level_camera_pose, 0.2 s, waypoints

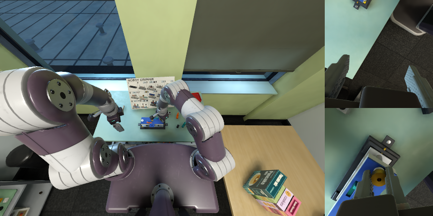R -2 810 397, 0 100 0, 70 0 -72, 23. L -243 567 265, 0 100 0, 33 0 -94, 94. Base. Head 0 58. Camera 916, 0 85 53, 100 0 0
R500703349500600500570500428023 L439642316500600500533500406094 B500500500 E500500

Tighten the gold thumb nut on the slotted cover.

R500703350500600500526500404000 L439642316500600500534500406094
